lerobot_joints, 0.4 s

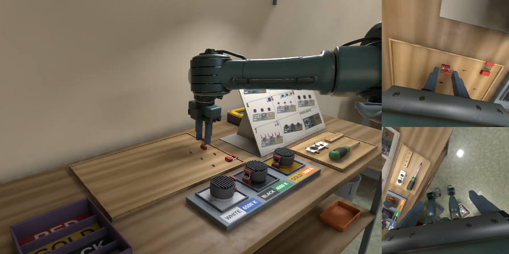R joints 118 36 -93 105 -65 97 -109, 399 -119 312, 0 0 -100, 0 -100 0, 110. L joints 63 79 -75 79 -93 78 133, 417 551 48, 0 0 -100, -73 -69 -1, 32. Torso joints 396. Base. Camera -494 521 447, 93 7 -37, 8 -100 1
{"right_j1.pos": 117.8, "right_j2.pos": 35.6, "right_j3.pos": -92.5, "right_j4.pos": 105.1, "right_j5.pos": -64.5, "right_j6.pos": 97.2, "right_j7.pos": -109.4, "right_grip.pos": 100, "left_j1.pos": 62.9, "left_j2.pos": 78.8, "left_j3.pos": -74.7, "left_j4.pos": 79.0, "left_j5.pos": -93.2, "left_j6.pos": 77.7, "left_j7.pos": 133.2, "left_grip.pos": 29, "t1.pos": 396.5, "forward.pos": 0.0, "left.pos": 0.0, "turn_left.pos": 0.0}

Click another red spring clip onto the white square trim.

{"right_j1.pos": 117.8, "right_j2.pos": 35.6, "right_j3.pos": -92.5, "right_j4.pos": 105.2, "right_j5.pos": -64.5, "right_j6.pos": 97.2, "right_j7.pos": -109.4, "right_grip.pos": 100, "left_j1.pos": 60.4, "left_j2.pos": 77.8, "left_j3.pos": -75.5, "left_j4.pos": 77.6, "left_j5.pos": -93.0, "left_j6.pos": 74.3, "left_j7.pos": 132.8, "left_grip.pos": 26, "t1.pos": 396.5, "forward.pos": -0.1, "left.pos": 0.1, "turn_left.pos": 0.0}
